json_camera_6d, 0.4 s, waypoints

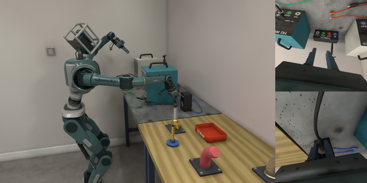R 288 86 1501, 43 83 35, -20 -29 93, 20. L -89 -362 1924, 73 66 18, 3 -30 95, 33. Base. Camera 1487, -3 -95 -30
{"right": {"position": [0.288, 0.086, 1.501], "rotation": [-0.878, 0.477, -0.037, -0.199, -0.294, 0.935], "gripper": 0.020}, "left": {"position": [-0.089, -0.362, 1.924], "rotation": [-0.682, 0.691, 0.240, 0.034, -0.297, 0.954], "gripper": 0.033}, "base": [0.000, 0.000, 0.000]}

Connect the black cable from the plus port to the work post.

{"right": {"position": [0.304, 0.085, 1.505], "rotation": [-0.867, 0.497, -0.029, -0.199, -0.292, 0.935], "gripper": 0.000}, "left": {"position": [-0.089, -0.362, 1.924], "rotation": [-0.684, 0.689, 0.237, 0.033, -0.296, 0.955], "gripper": 0.033}, "base": [0.000, 0.000, -0.001]}
